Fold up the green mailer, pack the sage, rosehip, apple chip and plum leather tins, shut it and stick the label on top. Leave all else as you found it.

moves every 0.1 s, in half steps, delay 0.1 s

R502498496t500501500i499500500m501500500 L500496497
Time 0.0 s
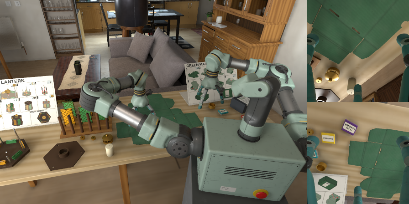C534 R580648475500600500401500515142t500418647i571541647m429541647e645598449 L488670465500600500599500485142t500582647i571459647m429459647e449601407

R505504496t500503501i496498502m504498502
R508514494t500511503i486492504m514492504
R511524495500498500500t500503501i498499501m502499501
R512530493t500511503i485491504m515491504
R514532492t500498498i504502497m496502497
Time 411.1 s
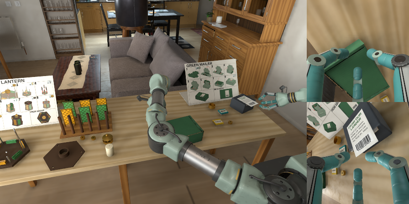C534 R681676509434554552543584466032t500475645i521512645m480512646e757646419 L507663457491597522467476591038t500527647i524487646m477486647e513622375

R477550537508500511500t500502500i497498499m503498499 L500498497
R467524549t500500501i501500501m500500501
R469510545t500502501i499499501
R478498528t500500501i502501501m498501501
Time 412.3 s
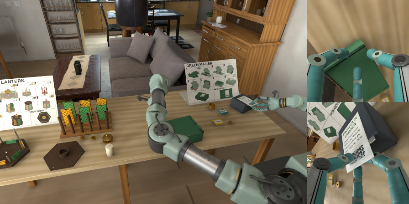C534 R675685518431547555537588471018t500483647i515509646m486508647e749656423 L507663457491597522467476591038t500527647i524487646m477486647e513622375

Rt500505500i496498500m505497500
Rt500505500i495497500m505497500
Rt500505500i496497500m505497500
Rt500501500i495497500m505497500
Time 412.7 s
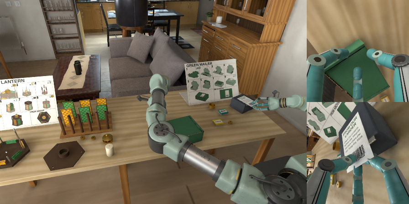C534 R675685518431547555537588471007t500488647i510506647m491505647e749655423 L507663457491597522467476591038t500527647i524487646m477486647e513622375

Rt500500499i495497499m505497499
Ri494497499
Rt500506498i496497497m507496496
Rt500509496i493496495m509495494
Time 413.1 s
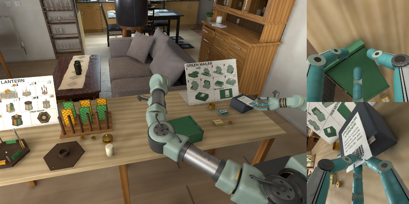C534 R675685518431547555537588471002t500488647i507504647m493504648e749656423 L507663457491597522467476591038t500527647i524487646m477486647e513622375

Rt500508497
hold
R500494497t500507497
R504476495
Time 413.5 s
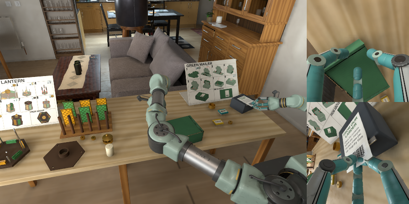C534 R675685518431547555537588471001t500489647i507504646m494503647e749655423 L507663457491597522467476591038t500527647i524487646m477486647e513622375

R506452491
R508434487
R510426483t500508497i492496496m509495495
R508426484t500508496i492496495m510495494
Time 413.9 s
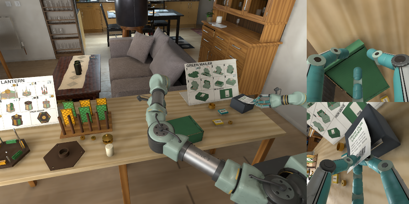C534 R676677517431547555537588471000t500490647i507503646m495503646e751653423 L507663457491597522467476591038t500527647i524487646m477486647e513622375

R507430485i490495494m511494493
R505450489t500509495i489494493m512493492
Rt500510495i488493493m513492492
Rt500511494i487493492m514492491
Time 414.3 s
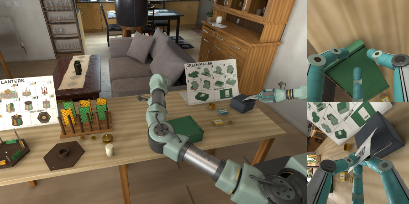C534 R677667515431547555537588471000t500491646i506504646m495503646e754647422 L507663457491597522467476591038t500527647i524487646m477486647e513622375

hold
hold
hold
R464476482495498494500
R427454464491494487500
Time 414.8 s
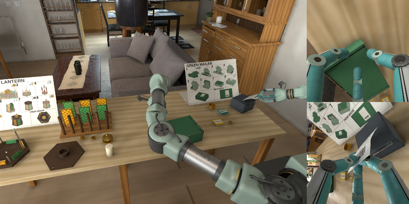C534 R677667515431547555537588471000t500491646i506503646m495503646e754647422 L508663457491597522467476591038t500527647i524487646m477486647e513622375

R395434451489492481500
R388432446487492479500
R385440445486492481500
R384448444488494484500
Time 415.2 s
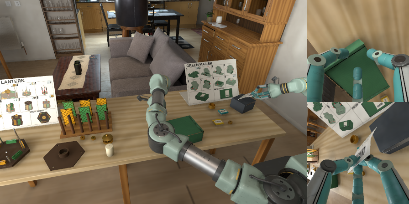C534 R660658507434558548547582467000t500491646i506503646m495503646e748640427 L507663457491597522467476591038t500527647i524487646m477486647e513622375

R381464443492500489500e427456546
R379476443496506495500
R376490439500510500500
R376496439501512502500
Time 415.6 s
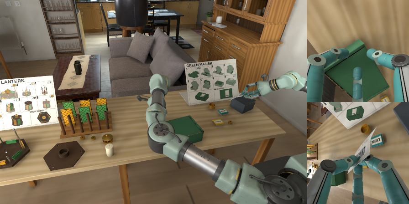C534 R640652498438564545552577462000t500491646i506503646m495503646e737632435 L507663457491597522467476591038t500527647i524487646m477486647e513622375

R376500439502512503500
R376498442502512503500
R376500442502512503500
R376500442501512502500
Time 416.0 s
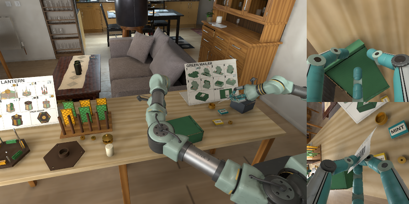C534 R616653487441562551548578459000t500491646i506503646m495503646e718630443 L507663457491597522467476591038t500527647i524487646m477486647e513622375

R376500439501512502500
R377500441501512502500
R377500441504512502500
R377498441504512502500
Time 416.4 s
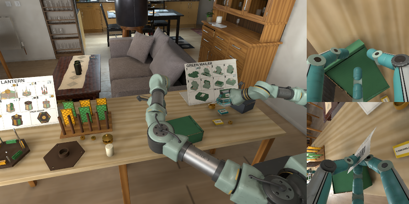C534 R597653479444562555544579457000t500491646i506503646m495503646e702629446 L507663457491597522467476591038t500527647i524487646m477486647e513622375

R377498441502512503500e363472489
R377500441501512502500e365450478
R379500440501512502500e362432464
R379500440502512503500e362422450
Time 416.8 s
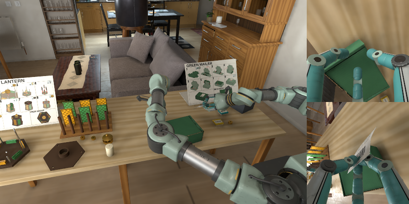C534 R575653470447561560540580455000t500491646i506503646m495503646e679624444 L507663457491597522467476591038t500527647i524487646m477486647e513622375

R383500442502512503500e362426437
R389498447502510503500e369448433
R411498456501508502500e393478442
R434498467501506502500e420498455
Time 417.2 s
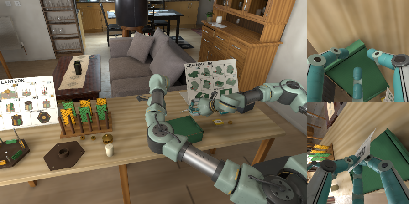C534 R555654461451559564536581453000t500491646i506503646m495503646e656611435 L507663457491597522467476591038t500527647i524487646m477486647e513622375

R456498478e445508469
R470500482501502502500
R484516485
R495536486
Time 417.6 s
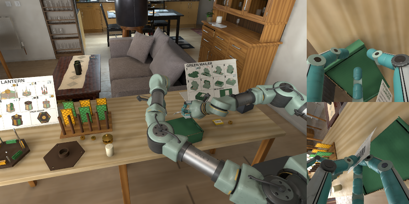C534 R546654457452559565535581453000t500491646i506503646m495503646e645610429 L507663457491597522467476591038t500527647i524487646m477486647e513622375

R503552488
R506558488500500500500
R507558485
R507558482
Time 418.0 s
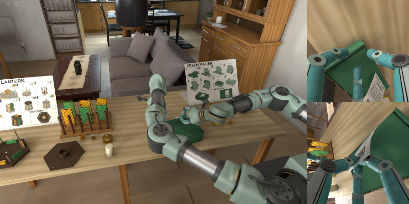C534 R546663455452558565535581453000t500491646i506503646m495503646e643614428 L507663457491597522467476591038t500527647i524487646m477486647e513622375

R507554480e488524497
R508550477e485516493
R507540480e484510492
R507532482
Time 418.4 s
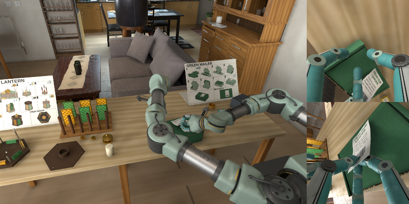C534 R547674451452558566535581453000t500491646i506503646m495503646e641618428 L507663457491597522467476591038t500527647i524487646m477486647e513622375

R507520490
hold
hold
hold
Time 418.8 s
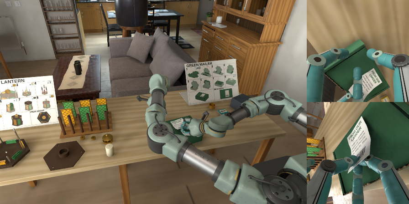C534 R547677450452558565535581453000t500491646i506503646m495503646e640619428 L507663457491597522467476591038t500527647i524487646m477486647e513622375

R503498498
L510498500
L544510520
L584524540
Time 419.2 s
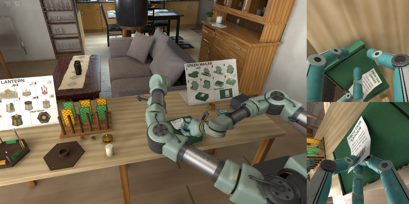C534 R547677450452559565535581453000t500491646i506503646m495503646e641620428 L508663457491597522466476591038t500527647i524487646m477486647e513622375

L616534556502500499500
L625538559e551536569
L626544557
L619550551
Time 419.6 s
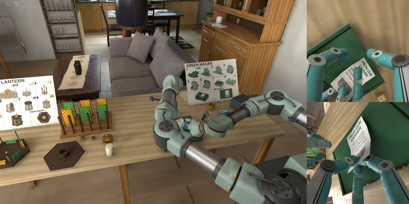C534 R547677450452559565535581453000t500491646i506503646m495503646e640620428 L526669466492597523466476591038t500527647i524487646m477486647e519625383

L593560539
L563562526
L533546511
L514522502
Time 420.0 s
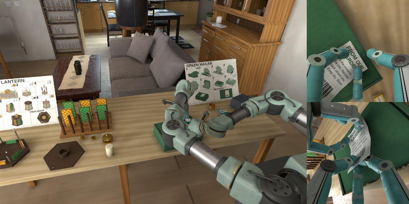C534 R547677450452559565535581453000t500491646i506504646m495503646e640620428 L541680473492597523466476591038t500527647i524487646m477486646e526632392

R500496497500500500500 Lm497499501
Li500498501
Lm495498502
Li500497501
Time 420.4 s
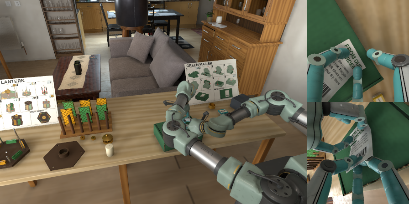C534 R547677450452559566534581453000t500491646i506504646m495503646e640620428 L542680473492597523466475591036t500527647i524488646m479488645e527633392

Lm494498502
Lm493497503
Li500496502
Rt500508496i490494494m510494493 Lm492497503
Rt500503499i497498498m504498498 Li500496502
Rt500499500i501500500m499500500 Li500495502m492497503
Rt500498500i502501500m498501500 Lm491496503
Rt500497500i503502500m497501500
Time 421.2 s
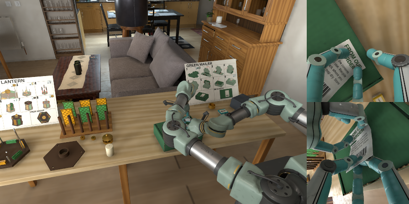C534 R547677450452559566535581453000t500490647i507504646m494503647e640620428 L541680473492597523466475591037t500527647i523488646m478487646e527633393

Rt500496500i503502500m497502500 Lm491496503
Rt500491500i510505500m490506500 Li501495501
Rt500493500i511506500 Lm491496503
R506498501i512506500 Li502495501
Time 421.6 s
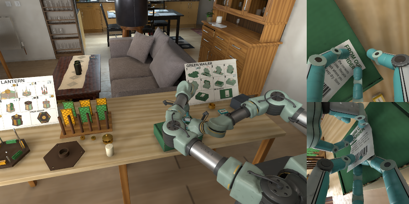C534 R547677450452559565535581453010t500485647i510507646m490506647e640620428 L541680473492597523466475591038t500527647i523487647m476487646e527633393

Ri509504501 L503510498
Ri508503501 Lm494495502
Ri506502502 Li503497502
R504498499t500499500i506502502m499501500 Li504498502m495494502
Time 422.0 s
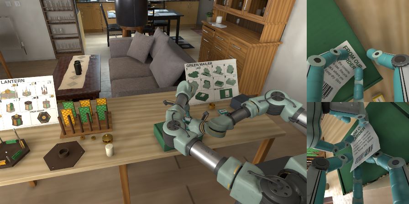C534 R547677450452559565535581453025t500480647i519512645m483510647e640620428 L542680473492597523466475591039t500527647i522485646m474488647e527633393

R507500490i505501502
R510502480t500498500m498501500 Li505498502m496493502
R514500472 Li505499502
R514498468t500498500i500499500m498501500
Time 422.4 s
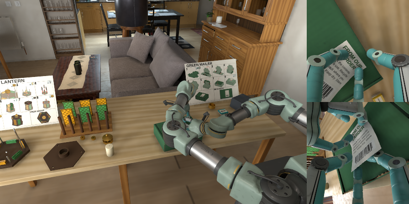C534 R548677449452559566535581453029t500479647i522513647m482511647e640620428 L542680473492597523466475591039t500527647i522485646m474488647e527633393

R514496468i497499500 Li505499502m496493502
R512494469 Li505500502
R509494478 Lm497493501
Li506500502
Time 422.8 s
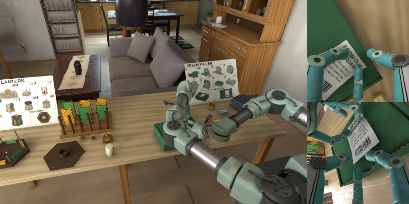C534 R550677444452559566535581453031t500478647i521512647m480511647e640618427 L542680473492597523466475591039t500527647i523485646m475487647e527633393

hold
hold
Li506500503m498494502
hold
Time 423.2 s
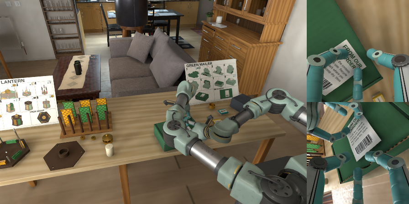C534 R551677442452559566535581453030t500477647i521512647m480512647e640617427 L542680473492597523466475591040t500527647i523485646m475485647e528633393

R503498500 Li506501503
Li506501502m498495501
hold
Lm499496501
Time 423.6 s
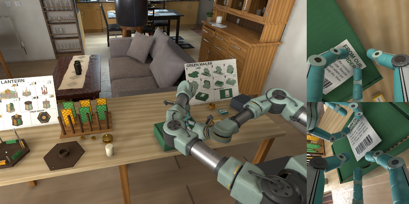C534 R551676442452559566535581453030t500477647i521512647m480512647e640617427 L542680473492597523466475591040t500527647i523486647m475485647e528633393

hold
hold
R537484510495496496500t500499500m499500500 Li507501502
R573468518490490490500t500498500i501501500m498501500 L498508497m499497501
R603454529486488488500t500498500 L500492490m500497501
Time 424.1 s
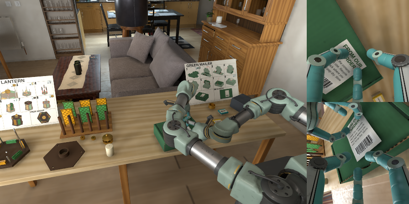C534 R551676442452559565535581452030t500477647i521512647m480512647e641617428 L542680473492597523466476591040t500527647i523486647m475485647e528633393

R610452528485486486500t500497500i502501500m498501500 L505476479
R609452527483486487500e625456545 L513472461i505499501
R609450524485484486500t500498500i502501500m498501500 L518480447i499499499m501501500
R609450524485484486500 L519506451i495499498m501503499
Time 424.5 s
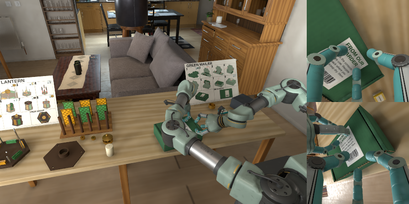C534 R569669447452568556545573449035t500474647i522513647m478513647e660609437 L543678471492597523466476591044t500527647i529487649m475482648e526632391

R604454523485486486500 L512526466
R573468518 L507528485m500502499
R539484509494496495500 Li498500500
Lm500501500
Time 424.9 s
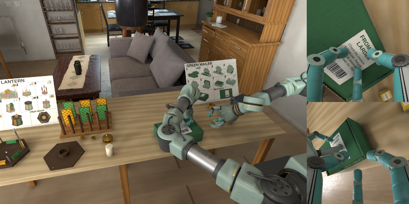C534 R586662451453576546554565447038t500473647i523513647m476513647e680603440 L545680464492597523466475591039t500527647i525486646m476486647e522634387

R502498499 L502502496
L506484488
L511468477
L518466460
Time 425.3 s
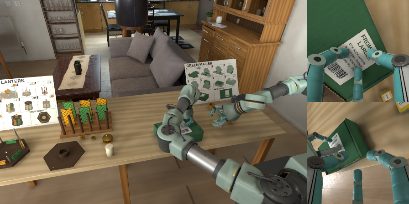C534 R587662451454577545555564447038t500473647i523513647m476513647e682602440 L545680464492597523466476591038t500527647i524487646m476487646e522634387

L521480447
L519510451
L512532469
L507532485
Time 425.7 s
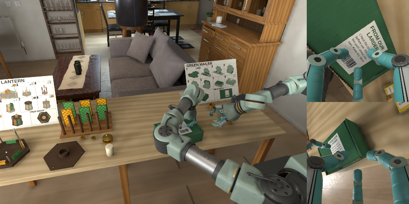C534 R587662451454576545555564447038t500473647i523513647m476513647e682602440 L548677457492597524466475591039t500527647i524486647m476487647e518632383

hold
hold
Lm500499500
hold
hold
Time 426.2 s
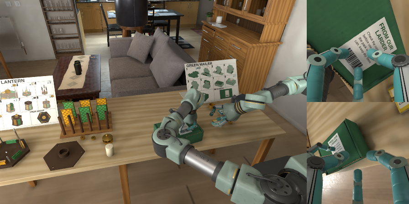C534 R587662451454576545555564447038t500473647i523513647m476513647e682602440 L548681455492597523466475591038t500527647i523487646m476487646e517635382

L491464494i501498501
L478428487m500498501
L448408473
L424418461m500500501
L405432451i500500499m500501500
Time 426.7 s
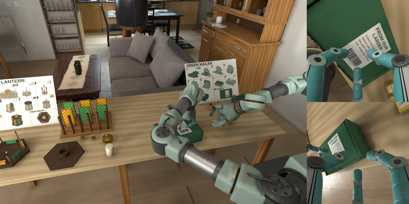C534 R587662451454577545555564447038t500473647i523513647m476513647e681602440 L543671452492597523466475591039t500527647i524486647m476485647e514627377

L399438450
L399440450
L406444453
L434460467
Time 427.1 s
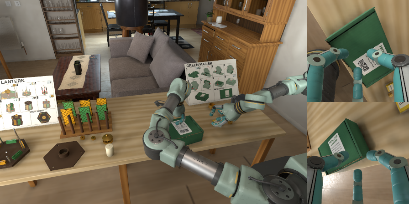C534 R587662451454577545555564447038t500473647i523513647m476513647e682602440 L525660444492597523466475591039t500527647i524486646m476486647e507622365

L467478482
hold
hold
L504496499
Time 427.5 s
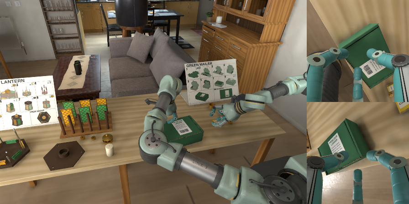C534 R587662451454577545555564447038t500473647i523513647m476513647e682602440 L519657441492597523466476591039t500527647i524486646m476486647e506620362

hold
hold
L503496498
L504496499
hold
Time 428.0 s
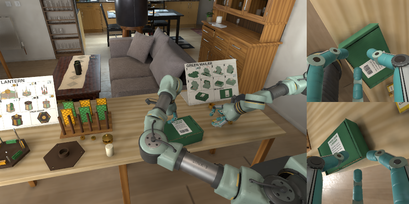C534 R587662451454577545555564447038t500473647i523513647m476513647e682602440 L519657441492597523466476591039t500527647i524486646m476486647e506620362

L504496499
L503496498
hold
hold
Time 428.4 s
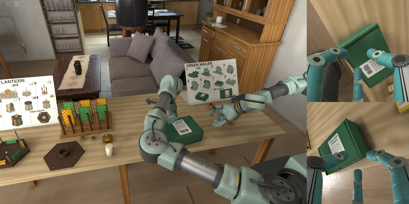C534 R587662451454577545555564447038t500473647i523513647m476513647e682602440 L519657441492597523466476591039t500527647i524486646m476486647e507620363

hold
hold
hold
hold
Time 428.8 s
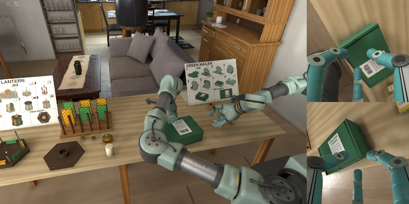C534 R587662451454577545555564447038t500473647i523513647m476513647e682602440 L519657441492597523466476591039t500527647i524486646m476486647e506620362

done
